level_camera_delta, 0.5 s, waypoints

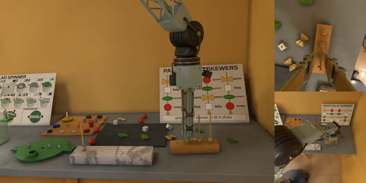R 164 323 784, -1 100 -1, -5 -1 -100, 30. Base. Camera 404, -1 21 98, 100 6 0

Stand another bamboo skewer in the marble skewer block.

R500521500501500499500 B500500500
